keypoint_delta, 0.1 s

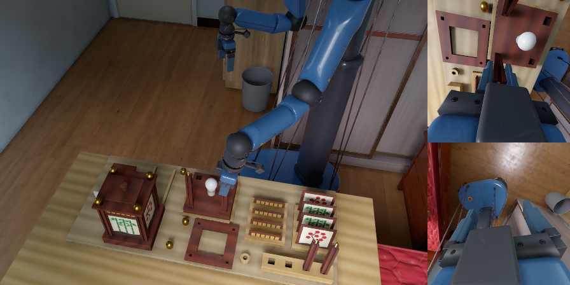R 52 957 1406, -1 100 0, -34 0 94, 94. L 33 1005 747, -17 99 4, 22 0 98, 23. Base. Camera 1940, 0 72 69, 100 0 0

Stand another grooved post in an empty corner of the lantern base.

R500500500 L500507500495499477505499522 B500500500
